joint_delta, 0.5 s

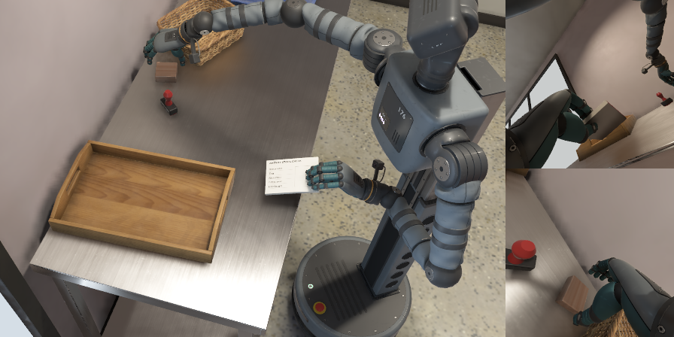R joints 81 62 -98 46 75 -35 9, 540 -581 69, -1 -29 -96, 95 -30 8, 84, tips 15 -3 125, 21 96 126, 4 96 126, -12 97 122, -27 95 107. L joints 5 32 -92 114 -109 -72 105, 274 -42 81, 87 -38 -31, -28 13 -95, 3, tips 16 -38 124, 21 -57 125, 4 -55 125, -13 -52 121, -27 -53 109. Torso joints 798. Camera 749 701 1252, -23 -55 -80, -95 31 5

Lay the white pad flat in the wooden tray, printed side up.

R495488502478506506491499t500500500i500500500m500500500r500500500l500500500 L500501501505501502499497t501477490i499516493m500507497r501503499l500500500
